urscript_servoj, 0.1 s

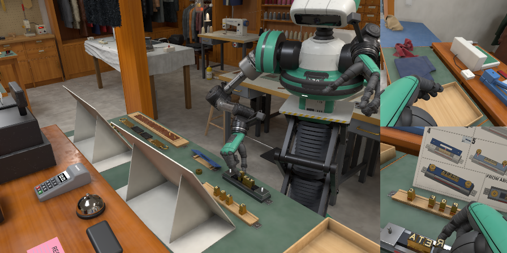R joints 20 45 -35 122 19 -68 81, 488 -141 896, 17 41 -90, 93 -38 1, 2, tips 15 35 125, 16 59 125, 7 45 64, -10 42 56, -22 41 51. L joints 87 53 -57 126 -136 96 -49, 528 148 1225, 62 -47 -63, -58 -81 4, 96, tips 15 12 123, 21 -106 124, 4 -106 125, -13 -107 122, -28 -104 102. Torso joints 292. Camera 1339 214 1499, -76 -50 -42, -53 85 -5
servoj([0.3547, 0.7894, -0.6042, 2.1306, 0.3270, -1.1876, 1.4106]) # right
rq_move(250) # right
set_thumb([0.015, 0.035, 0.125]) # right
set_index([0.016, 0.059, 0.125]) # right
set_middle([0.007, 0.045, 0.064]) # right
set_ring([-0.010, 0.042, 0.056]) # right
set_little([-0.022, 0.041, 0.051]) # right
servoj([1.5119, 0.9198, -1.0033, 2.1909, -2.3675, 1.6710, -0.8535]) # left
rq_move(0) # left
set_thumb([0.015, 0.012, 0.123]) # left
set_index([0.021, -0.106, 0.124]) # left
set_middle([0.004, -0.106, 0.125]) # left
set_ring([-0.013, -0.107, 0.122]) # left
set_little([-0.028, -0.104, 0.102]) # left
set_torso([0.292])

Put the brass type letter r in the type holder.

servoj([0.3516, 0.7788, -0.6076, 2.1306, 0.3059, -1.2007, 1.4272]) # right
rq_move(254) # right
set_thumb([0.017, 0.048, 0.121]) # right
set_index([0.018, 0.049, 0.122]) # right
set_middle([0.007, 0.045, 0.063]) # right
set_little([-0.021, 0.041, 0.051]) # right
